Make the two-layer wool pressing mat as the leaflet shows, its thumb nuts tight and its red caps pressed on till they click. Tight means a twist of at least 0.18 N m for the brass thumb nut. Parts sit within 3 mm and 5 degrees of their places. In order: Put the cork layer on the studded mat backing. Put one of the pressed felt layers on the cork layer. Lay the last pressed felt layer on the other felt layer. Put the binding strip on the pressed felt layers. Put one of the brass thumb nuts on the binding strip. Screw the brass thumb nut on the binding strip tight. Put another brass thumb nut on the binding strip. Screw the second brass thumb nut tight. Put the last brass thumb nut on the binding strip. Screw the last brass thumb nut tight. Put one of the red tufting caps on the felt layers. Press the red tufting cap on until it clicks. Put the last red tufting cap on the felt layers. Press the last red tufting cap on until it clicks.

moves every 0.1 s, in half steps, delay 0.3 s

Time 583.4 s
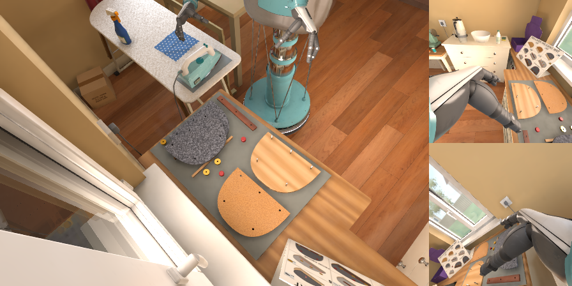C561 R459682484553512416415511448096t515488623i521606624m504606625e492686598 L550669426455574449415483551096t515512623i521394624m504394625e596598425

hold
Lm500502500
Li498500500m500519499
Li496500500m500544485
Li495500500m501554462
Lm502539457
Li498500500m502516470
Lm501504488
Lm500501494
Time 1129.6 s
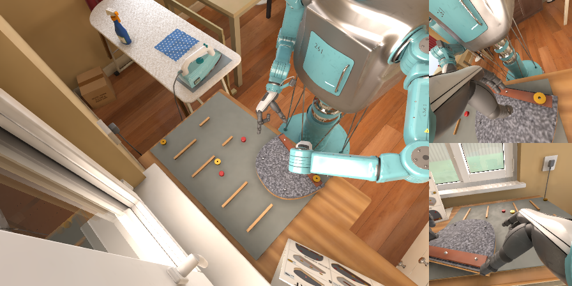C561 R532734393527569432407502464071t515488623i515605624m506544575e560724502 L554730351505599489479490403042t515482624i524424625m506425625e611664319

L426502516471440500500e441482524
L425500514473440503500
L425502514476438506500
L425502514480438509500
L425500514482438513500
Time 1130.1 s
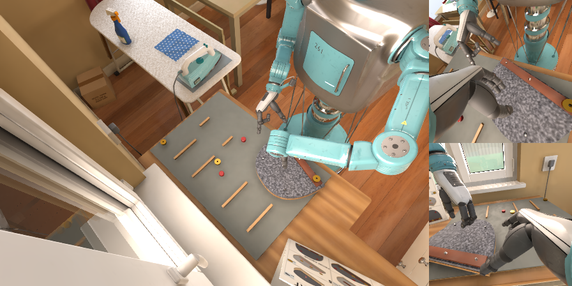C561 R532734393527569433407502464071t515488623i515605624m506544575e560724502 L536731354523592468527463411042t515482624i524424625m506425625e595662325

L425498514485436515500
L424500512489436518500e459492531
L423500510492438521500
L423500510493438523500
L426502511496438526500
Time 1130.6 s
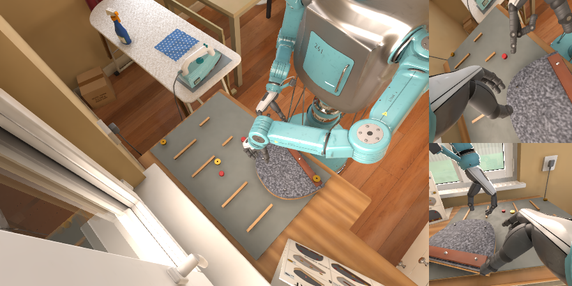C561 R532734393527569433407502464071t515488623i515605624m506544575e560724502 L516731358533589470573455448042t515482624i524424625m506425625e582660333

L426506511501440530500
L426512511504442533500
L426520511508444533500
L428532510511446534500e477530541
L434542510511452534500
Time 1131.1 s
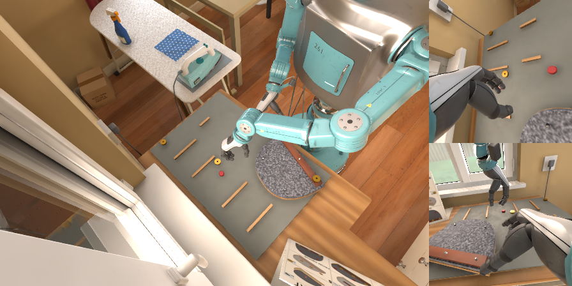C561 R532734393527569432407502464071t515488623i515605624m506544575e560724502 L496732362525595484597474498042t515482624i524424625m506425625e573661342

L450548507508464527500
L469548505506476519500
L486540502504488509500
L496528500502496504500
L499514498
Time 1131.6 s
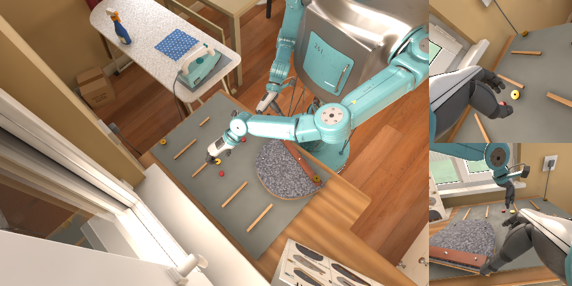C561 R532734393527569433407502464071t515488623i515605624m506544575e560724502 L479742365503600499593498537042t515482624i524424625m506425625e567669353

hold
hold
hold
hold
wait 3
L496506502
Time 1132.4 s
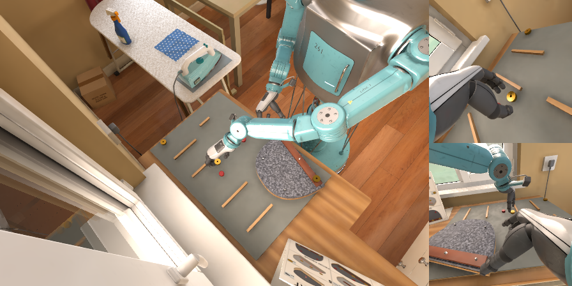C561 R532734393527569432407502464071t515488623i515605624m506544575e560724502 L477746365500600500592500540042t515482624i524424625m506425625e567674357

L493512503
L488516508
L488520508
L490520507
L495518504
L498514501e502518514
L500510500e504516509
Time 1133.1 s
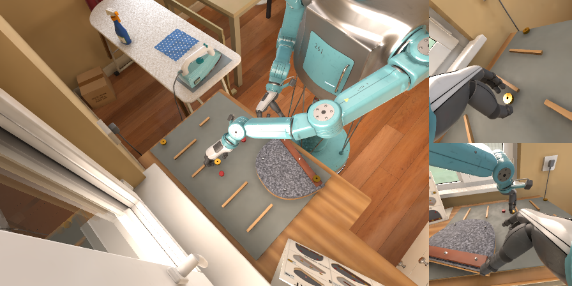C561 R532734393527569433407502464071t515488623i515605624m506544575e560724502 L475750366500600500592500540042t515482624i524424625m506425625e565676362

Le502510505
L498502501
hold
Lt500497500i500502500m500503500
Lt500491500i500507500m500509500
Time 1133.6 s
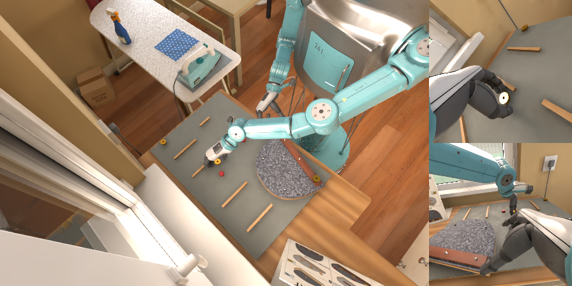C561 R532734393527569432407502464071t515488623i515605624m506544575e560724502 L475753367500600500592500540042t515482624i524426625m506425625e565679365

Lt500488500i500511500m500512500
Lt500489500i500510500m500508500
Lt501496499i500502499m500502499
Lt501491497i500502499m500505497
Lt501484495i499505498m499509496
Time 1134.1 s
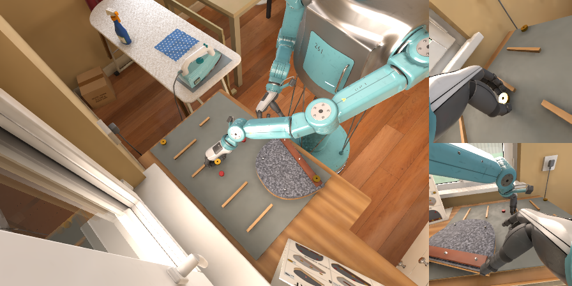C561 R532734393527569432407502464071t515488623i515605624m506544575e560724502 L474753367500600500592500540026t515474624i524433625m506433626e565679366

L500500500t501487496m499508497
Lt500487496i499506498m500509497
Lt500490497i499504499m500508497
hold
L500494500
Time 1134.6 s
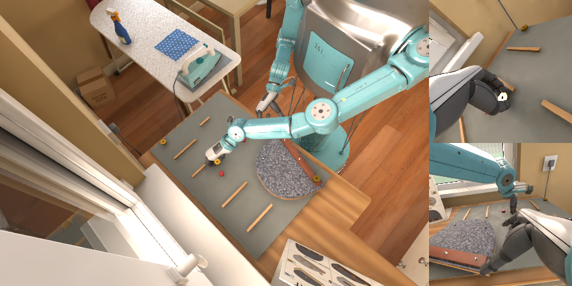C561 R532734393527569432407502464071t515488623i515605624m506544575e560724502 L475753367500600500592500540019t516469623i523437624m506434625e565679366

L500488500i500504499
L499482498
L502478499
R502500499500498500500 L513466499502496499500
R504502498 L530454498503492497500
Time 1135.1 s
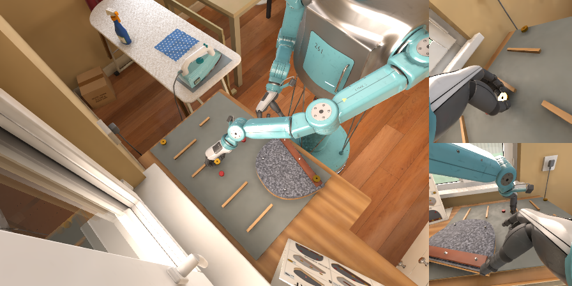C561 R532734393527569432407502464071t515488623i515605624m506544575e560724502 L475752367500600500592500540019t516470623i523437624m506435625e565679365

R507504497497494499500 L557446496504484494500t499489497
R510504493497492497500 L580446493507478492500t499487496i499505499m500509497e541472416
R512504492497490499500 L598458493507472492500t499485495i499506498m500510496e548476421
R514504492497490499500 L606472492507468490500t500484495m500511496e549486434
R514504492499490498500 L613484493504466489500i499506498e550496445
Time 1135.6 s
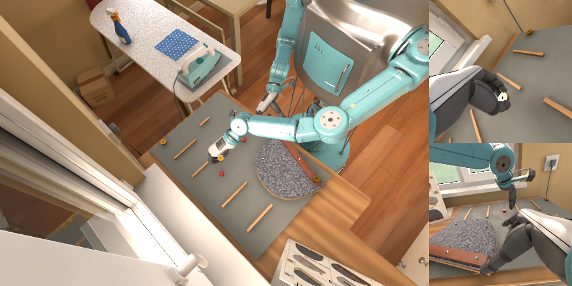C561 R533735393529568433408502462071t515488623i515605624m506544575e560724503 L481742366502600502589498545019t516470623i524437624m506435625e569675353

R514502492501490497500 L615494492502464490500e549502454
R516500491502490499500 L618500493499462492500e549506463
R516500491502492499500 L618502493498462495500e547510468
R516502491504492498500 L618502495494462496500e547514472
R516504491504492498500 L618502495493462499500e547516477
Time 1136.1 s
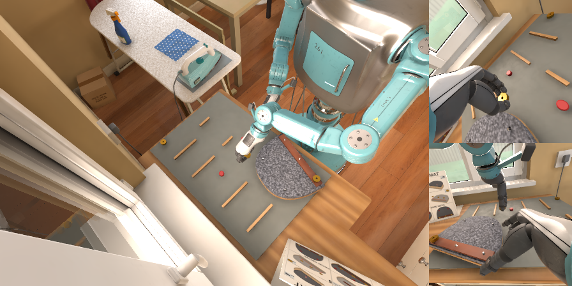C561 R537735391536567435411503454072t515488623i515605624m506544575e556724503 L509735365506600507572490568018t515469623i524438624m507435625e583672336

R516506491504494500500 L618498493492462501500e547518479
R516508491506496499500 L616498494493464503500e547520483
R512510492506496499500 L599502497493470503500e538514487
R510510493504498500500 L578506498494476505500e522502490
R507508497 L550512499495486502500e511500495
